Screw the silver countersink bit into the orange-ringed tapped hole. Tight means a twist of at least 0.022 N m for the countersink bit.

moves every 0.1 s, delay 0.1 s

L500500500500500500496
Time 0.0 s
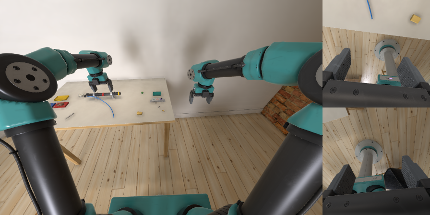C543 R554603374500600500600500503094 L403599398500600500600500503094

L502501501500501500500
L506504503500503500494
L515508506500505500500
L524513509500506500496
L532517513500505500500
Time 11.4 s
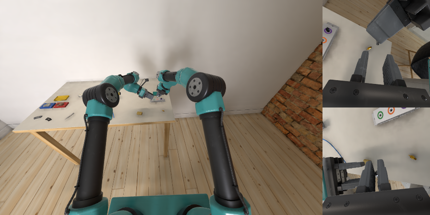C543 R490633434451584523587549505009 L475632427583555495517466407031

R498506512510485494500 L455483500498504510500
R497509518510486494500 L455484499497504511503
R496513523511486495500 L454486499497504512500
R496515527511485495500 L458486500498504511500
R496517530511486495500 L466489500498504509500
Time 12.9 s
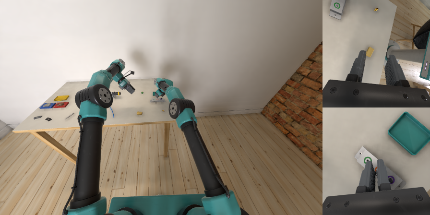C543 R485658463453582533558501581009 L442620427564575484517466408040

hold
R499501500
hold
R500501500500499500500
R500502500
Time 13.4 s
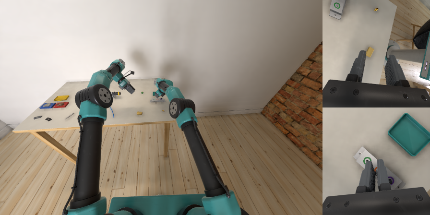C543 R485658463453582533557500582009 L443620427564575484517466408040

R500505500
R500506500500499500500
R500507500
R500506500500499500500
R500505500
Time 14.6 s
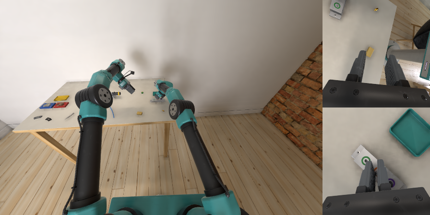C543 R485662463453582533557500582009 L443620427564575484517466408040

R501502501500516500500
R501502501499518500500
R501502501499518500500
R501502501500518500500
R502502501500519500500
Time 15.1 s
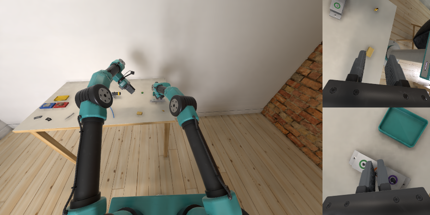C543 R486662463467582547582499558009 L442620427564575484517466408040

R502502501499518500500
R502502501499518500500
R502502500500519501500
R501501500500519501500
R502501500500518500500
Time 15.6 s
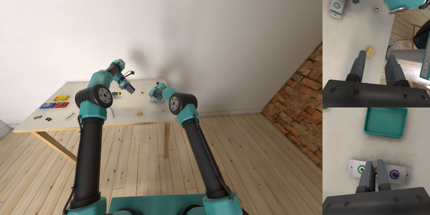C543 R487662464483582555596500529009 L443620427564575484517466408040

R502501500500518500500
R502501500500519501500
R502501500500519501500
R502501500500519500500
R502501500500519500500
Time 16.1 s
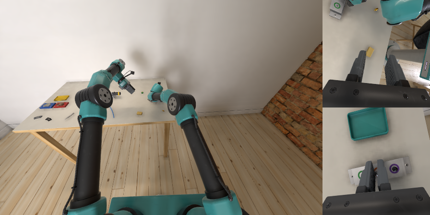C543 R488662464506582557600499491009 L442620427564575484517466408040

R502501499500518501500
R502501499500518501500
R501501499499519500500
R501501499499519500500
R501501499500518500500
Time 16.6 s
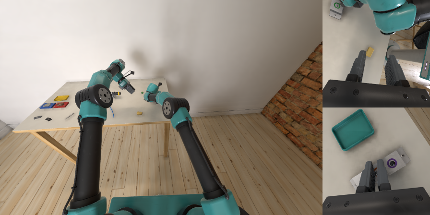C543 R489662464523582552592499461009 L443620427564575484517466408040

R501501499500516500500
R501501499500514501500
R501501500500511501500
R501501500500508500500
R500501500
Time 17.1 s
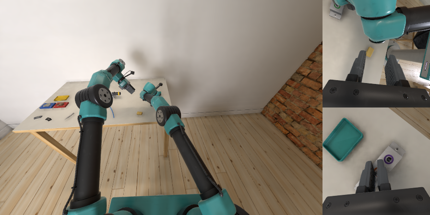C543 R489662463536582544578500438009 L442620427564575484517466408040

hold
hold
R500501500500500500508
hold
hold
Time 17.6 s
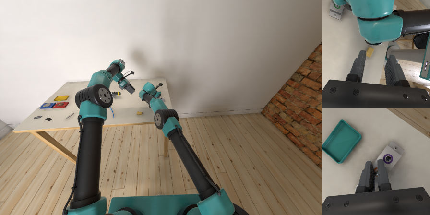C543 R489662463536582544578500437017 L442620427564575484517466408040

R500500500
hold
hold
R500500500500497500500
R499500500500494500500
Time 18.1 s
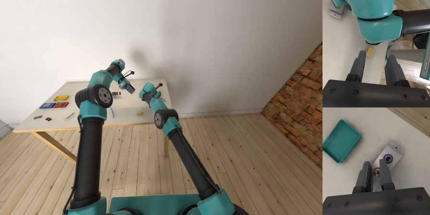C543 R489662463536582545578500438017 L443620427564575484517466408040

R500499501500491500500
R499500501500488500500
R499499501500485500500
R498500501500483501500
R499500501500482501500
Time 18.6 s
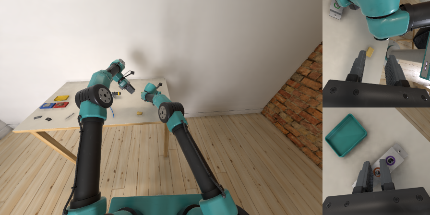C543 R488662464526582551590499456017 L442620427564575484517466408040

R499499500500482500500
R498499500500481500500
R498500500500481500500
R499500500500482500500
R498500500500482501500
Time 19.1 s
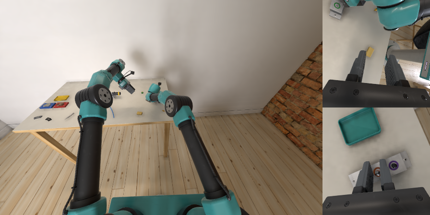C543 R488662464506582557600499490017 L443620427564575484517466408040

R498500500500482501500
R498500500500482500500
R499499500499482500500
R499500500499482500500
R498500500500482500500
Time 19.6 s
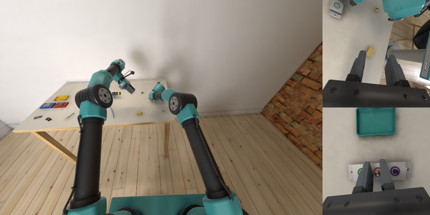C543 R487662464484582555596500528017 L443620427564575484517466408040

R498500499500482500500
R499500499500481500500
R499500499500481499500
R498499499500481499500
R497499499500481500500
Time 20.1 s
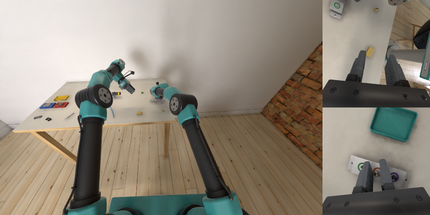C543 R486662463466582547581500559017 L442620427564575484517466408040

R498500499499481500500
R499500498500482500500
R500500498500484500500
R500500499500486500500
R499500499500492500500
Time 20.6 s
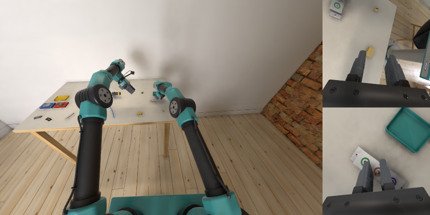C543 R485662463453582533558500582017 L443620427564575484517466408040

hold
R500500500
R500501500500500500497
R500500500
R500499500500500500497
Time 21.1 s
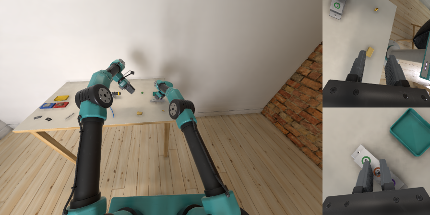C543 R485662462453582532556500583014 L443620427564575484517466408040

hold
R500500500500500500497
hold
hold
hold
R500500500500500500497
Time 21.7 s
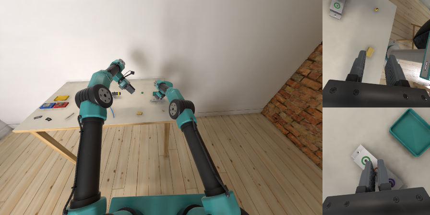C543 R485662462453582533556500583009 L443620427564575484517466408040

hold
hold
R500500500500506500500
R500500501500512500500
R501501501499515500500
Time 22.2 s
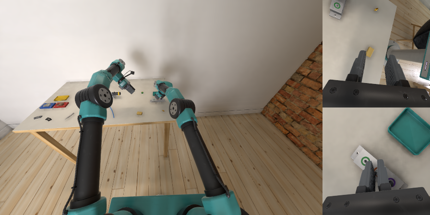C543 R485662463456582537563499577009 L443620427564575484517466408040

R501501501499517500500
R501501501500519501500
R501501501500519501500
R502501501500518500500
R502501501500518500500
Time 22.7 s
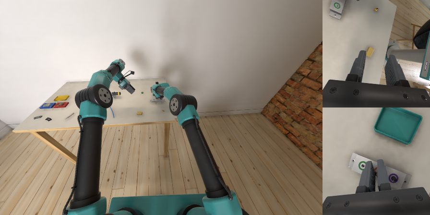C543 R486662463471582549586499552009 L442620427564575484517466408040

R501501501500519501500
R501501501500519501500
R501501501500518501500
R502501500500518501500
R502501500500519500500
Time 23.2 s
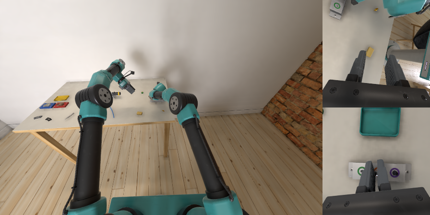C543 R487662464489582557598500519009 L442620427564575484517466408040

R502501500500519500500
R502501500500519501500
R502501500499518501500
R501501500499518501500
R501501500500519500500
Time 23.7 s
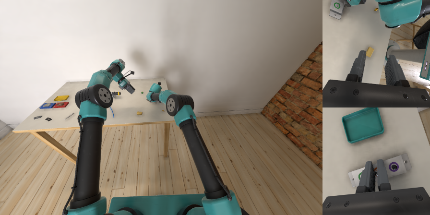C543 R488662464509582556599500484009 L443620427564575484517466408040

R502501499500519500500
R502501499500518501500
R502501500500518501500
R501501499500518500500
R501501499500516500500
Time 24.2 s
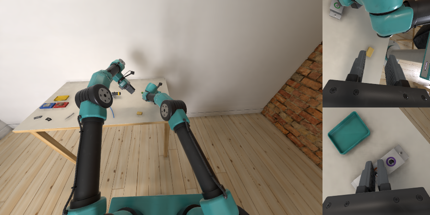C543 R489662463530582549586499449009 L443620427564575484517466408040

R501501500500514500500
R501501500500511500500
R501501500501507500508
R500501500501504500500
hold
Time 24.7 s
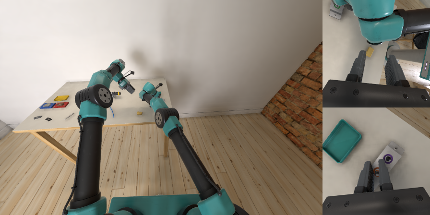C543 R489662463537582544577500437017 L443620427564575484517466408040

R500500500
hold
hold
hold
R500500500500497500500
R499500500500494500500
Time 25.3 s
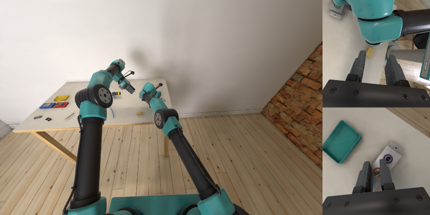C543 R489662463536582545578500437017 L442620427564575484517466408040

R499499501500491500500
R499501501499488500500
R500500501500485501500
R499500501500483501500
R498499500500482500500
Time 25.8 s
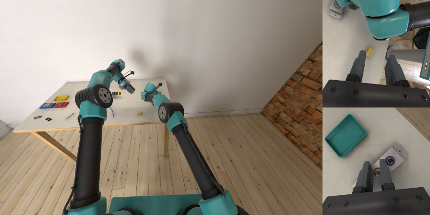C543 R489662464525582552590500456017 L443620427564575484517466408040

R498500500500482500500
R499499501500482500500
R498500500500482500500
R498500500500481501500
R499500500499481501500
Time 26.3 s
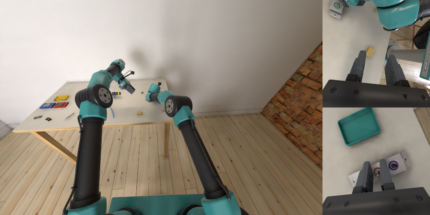C543 R487662464504582557600500493017 L442620427564575484517466408040

R499500500499482500500
R497500500500482500500
R498499500500482500500
R499499500500482500500
R498500499500482500500
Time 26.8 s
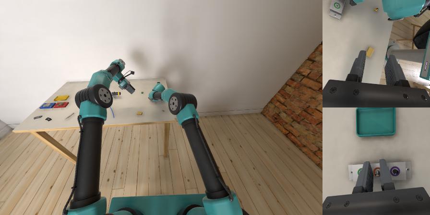C543 R487662464484582555596500528017 L442620427564575484517466408040

R499501499500482500500
R499500499500481500500
R499500499500481500500
R498499499500481500500
R498500499499481499500
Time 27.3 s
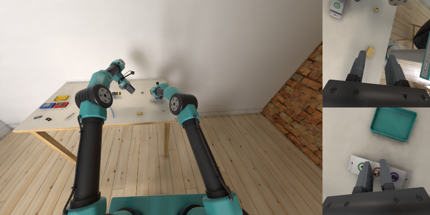C543 R486662463466582547581500559017 L443620427564575484517466408040

R498500499499481499500
R498500499500482500500
R499500499500484501500
R499500498500486500500
R500500499500492500500
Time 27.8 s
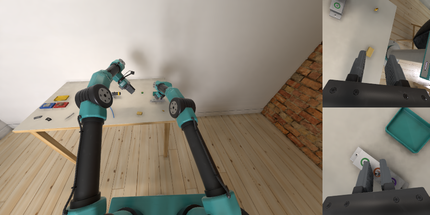C543 R485662462453582533558500581017 L443620427564575484517466408040

R500500500500497500500
hold
R499500500500500500497
hold
R500500500500500500497
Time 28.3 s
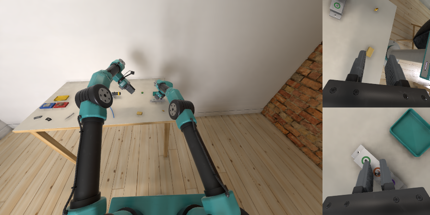C543 R485662463452582532556500583014 L443620427564575484517466408040

hold
R500500500500500500497
hold
hold
hold
R500500500500500500497
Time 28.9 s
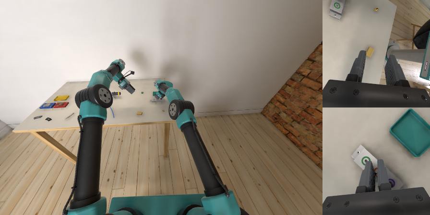C543 R485662463452582532556500583009 L443620427564575484517466408040

hold
hold
R500501500500506500500
R501501501500512500500
R501501501500516500500
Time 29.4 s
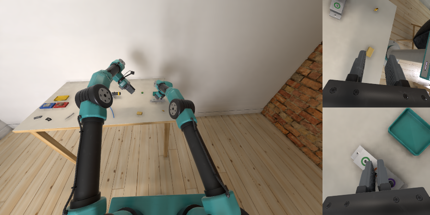C543 R485662463455582536563500578008 L442620427564575484517466408040

R501501501500518500500
R501501501500518500500
R501501501499519500500
R502501501499519501500
R502501500500518501500
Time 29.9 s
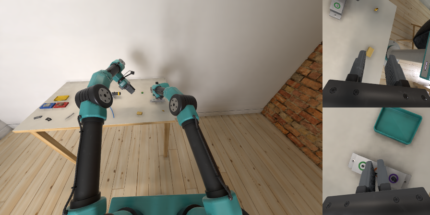C543 R486662464471582549586500551009 L443620427564575484517466408040

R502501500500518500500
R502501500499518500500
R502501500499519501500
R502501500500519501500
R502501500500519500500
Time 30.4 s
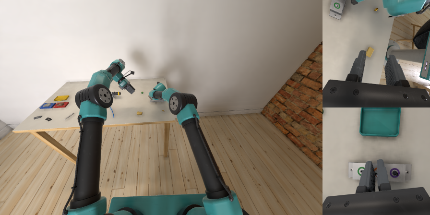C543 R487662464489582556598500519009 L443620427564575484517466408040

R502501500500518500500
R502501500500518501500
R502501499500518501500
R502501499499519500500
R502501499499519500500
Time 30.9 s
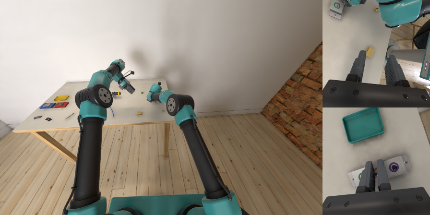C543 R488662464509582557599500485009 L443620427564575484517466408040

R502501499500519501500
R502501499500519501500
R501501499500518500500
R501501499500518500500
R501501499499516500500
